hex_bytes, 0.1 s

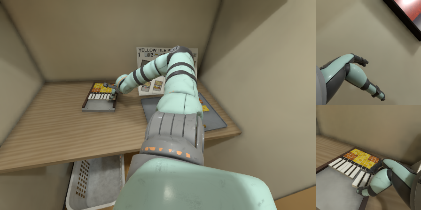R -223 508 613, -49 87 -6, -10 1 100, 30, tips 14 10 104, 13 67 106, 6 38 53. L -359 411 -300, -64 -17 75, 70 25 66, 81, tips 13 10 103, 18 -89 104, 3 -89 105. Base. Head -78 41. Camera 1401, 7 67 74, 100 -10 0

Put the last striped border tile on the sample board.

80E7FD80A8067F87FFD09800800800800800800800800800800800800800800800000800800800800800800800800800800800800800800
